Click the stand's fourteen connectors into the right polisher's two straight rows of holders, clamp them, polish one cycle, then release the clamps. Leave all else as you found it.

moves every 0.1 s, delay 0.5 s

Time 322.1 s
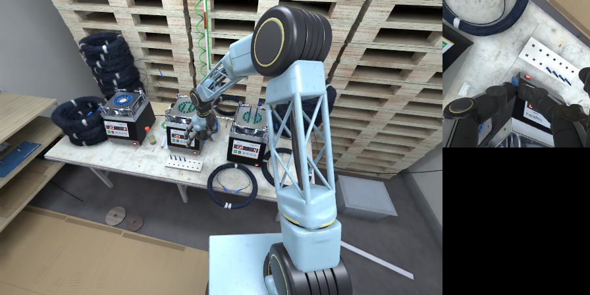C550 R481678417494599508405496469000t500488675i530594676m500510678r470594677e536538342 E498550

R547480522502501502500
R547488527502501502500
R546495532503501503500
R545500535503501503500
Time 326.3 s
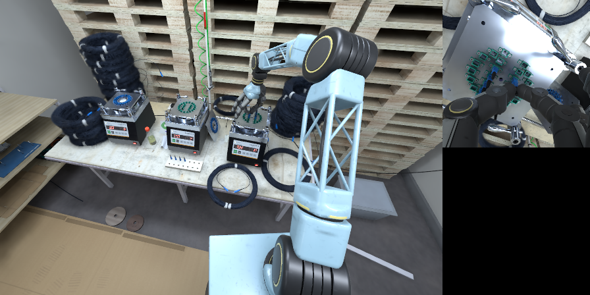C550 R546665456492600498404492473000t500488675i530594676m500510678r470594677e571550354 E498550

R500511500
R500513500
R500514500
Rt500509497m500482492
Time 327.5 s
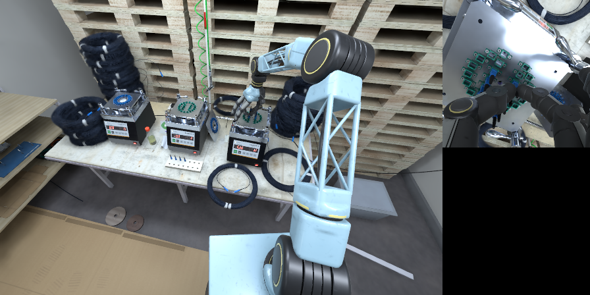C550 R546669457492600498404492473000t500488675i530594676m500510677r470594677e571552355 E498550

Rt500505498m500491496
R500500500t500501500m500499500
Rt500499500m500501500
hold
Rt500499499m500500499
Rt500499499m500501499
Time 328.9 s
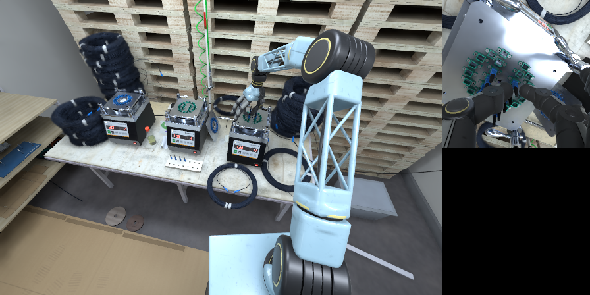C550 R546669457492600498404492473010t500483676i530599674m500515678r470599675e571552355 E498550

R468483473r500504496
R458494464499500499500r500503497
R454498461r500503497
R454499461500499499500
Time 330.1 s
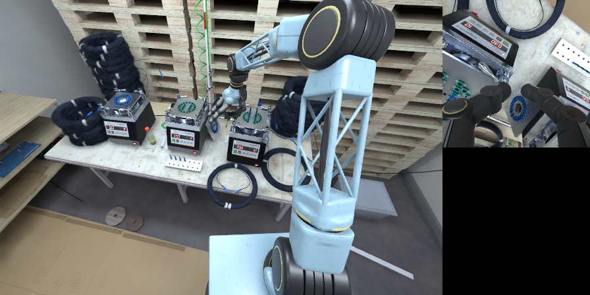C550 R516656431494600499404494472013t500481676i530625657m500517678r470619662e557533338 E498550

R459542498500499499500
R462546502500499499500
R463547504501499499500
R464547504
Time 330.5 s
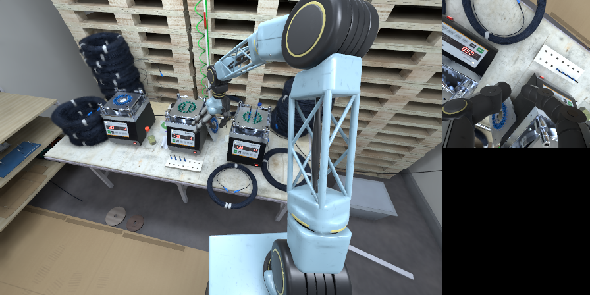C550 R496662420496600499404495471013t500481676i530625657m500517678r470622659e548532337 E498550

R464547504501499500500
R464547505501499499500
R464547506
R464547505502499500500
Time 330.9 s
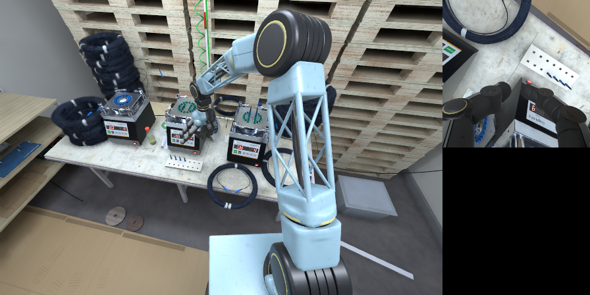C550 R479679418498600498405497470013t500481676i530625657m500517678r470622659e536541346 E498550

R464548505502499500500
R467544505
R470539504
R478529504
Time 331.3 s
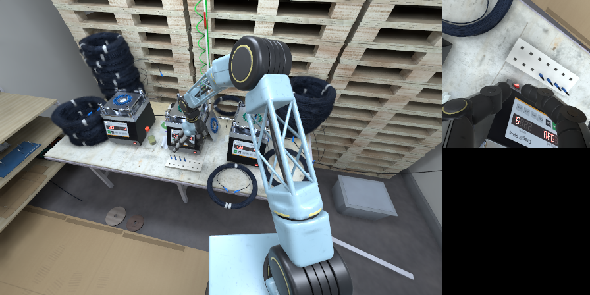C550 R464698420499600498405499469013t500481676i530625657m500517678r470622659e523555355 E498550

R485520503
R492511502
hold
hold
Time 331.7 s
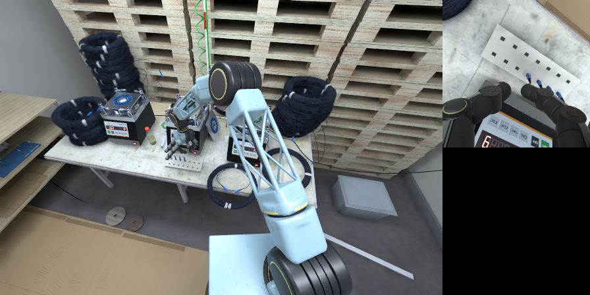C550 R450716422500600499405500468013t500481676i530625657m500517678r470622659e511571361 E498550

R500500500
R500501500
hold
hold
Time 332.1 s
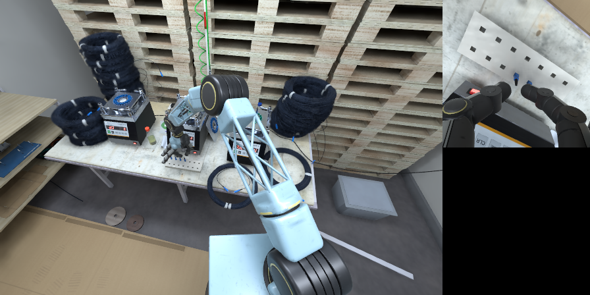C550 R443725423500600499405500468013t500481676i530625657m500517678r470622659e505580363 E498550

R500506500
R500512500
R500517500
R501518500
R501515500
R500510500
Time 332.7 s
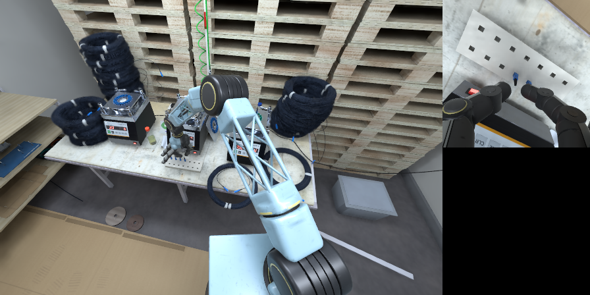C550 R443725423500600500405500468013t500481676i530625657m500517678r470622659e505580363 E498550

hold
hold
hold
Rt500503500m500497500r500503497
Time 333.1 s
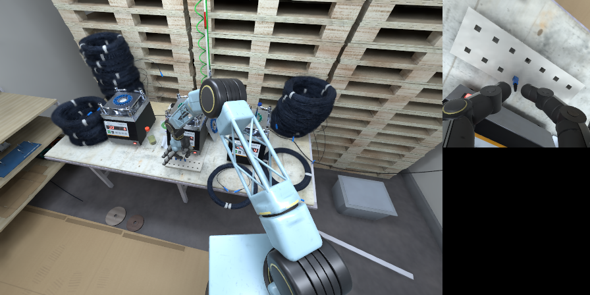C550 R443731423500600500405500468013t500481676i530625657m500517678r470622659e504583364 E498550

Rt500505500m500496500
Rm500496500
Rt500505500m500496500r500503497
Rt500505500m500496500
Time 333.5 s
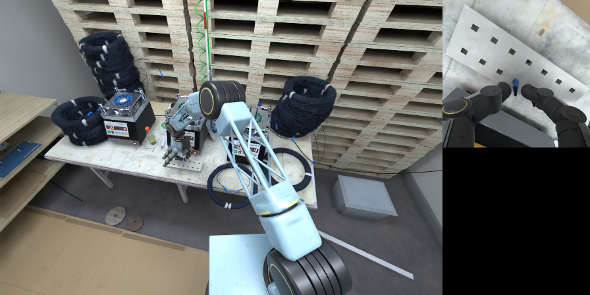C550 R443733423500600500405500468013t500481676i530625657m500517678r470622659e503585365 E498550

Rt500505500m500496500
Rt500501499m500498499
Rt500505498i500496504m500491496r500501499
Rt500509496i500493506m500485493r500497502
Rt500510495i500493506m500483492r500494505
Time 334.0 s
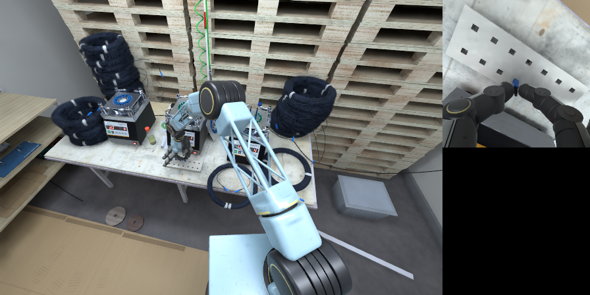C550 R443733423500600500405500468004t500485676i530625657m500513678r470621660e503585365 E498550

Rt500511495i500492506r500494505
Ri500492506r500495503
Ri500492506m500483493r500496503
Ri500492505r500496503
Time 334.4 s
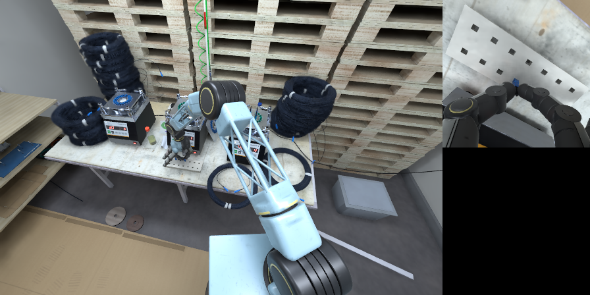C550 R443733423500600500405500468001t500487676i530624657m500511678r470620661e503585365 E498550

Ri500492505r500495503
Ri500494504r500498501
R500497500i500493504m500483492
R500491500i500496502r500497501
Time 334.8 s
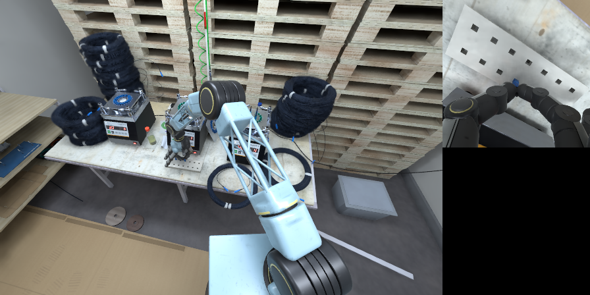C550 R443733423500600500405500468000t500488675i530614666m500510677r470611668e503585365 E498550

R501481500
R501474500i500498501r500495503
R500468501i500497501r500494503
R500469500
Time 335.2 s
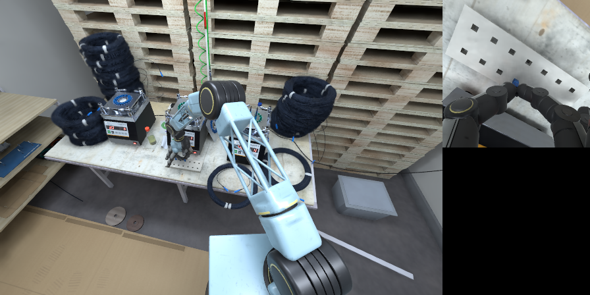C550 R443733423500600500405500468000t500488675i530605672m500510678r470606671e503585365 E498550

R500480500
Ri500497501r500497501
R500501500r500497501
hold
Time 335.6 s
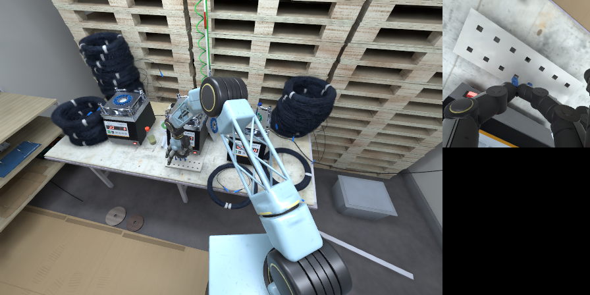C550 R443726423500600500405500468000t500488675i530600674m500510678r470603673e505580363 E498550

hold
R508493499
R516485498
R527472496501500501500
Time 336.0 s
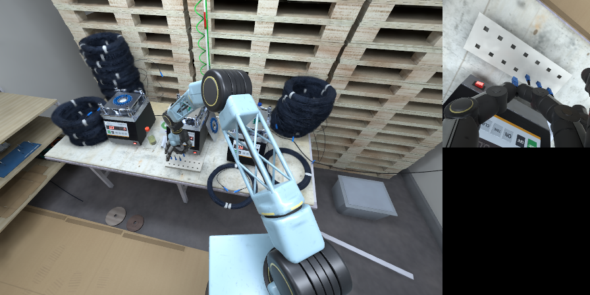C550 R443718423500600500405500468000t500488675i530597675m500510678r470598675e506575362 E498550

R534466494501500501500
R540460494502500502500
R542458494502501502500e534454478
R543457494502501502500e534455475
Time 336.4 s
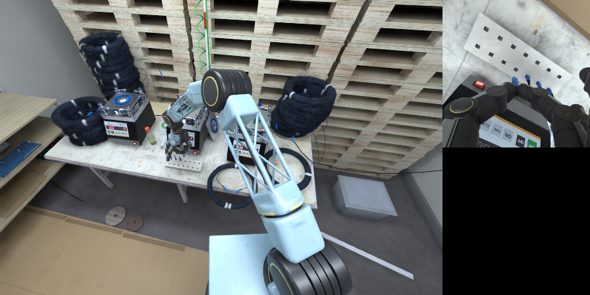C550 R444717423500600500405500468000t500488675i530595676m500510678r470595676e507574361 E498550

R542457494501501502500
R543458494502501502500
R543458494502501502500
R543457493502501503500
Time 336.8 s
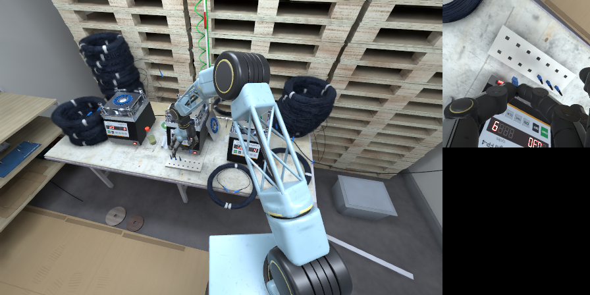C550 R454706421499600502405499468000t500488675i530595676m500510678r470595676e517559356 E498550

R543458494502501503500
R545459496503501503500
R546461498503501503500
R548465503502501503500
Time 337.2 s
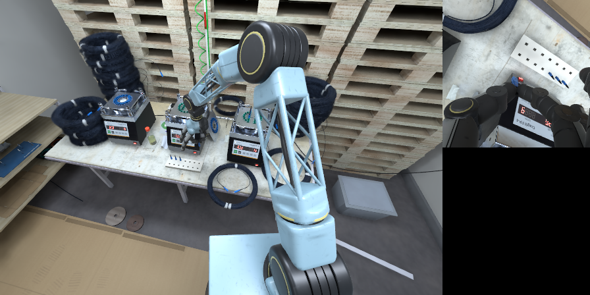C550 R473686419495600506405497469000t500488675i530595676m500510678r470595676e531543346 E498550

R551470509502501503500
R553477516502501503500
R553484521503501503500
R553492526503501502500
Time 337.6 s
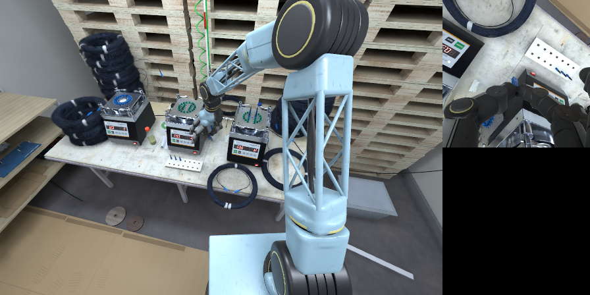C550 R490669416491599511405494470000t500488675i530595676m500510678r470595676e546529333 E498550

R552499531503501502500
R551503533502501503500
R551506534502501503500
R550511533503501502500
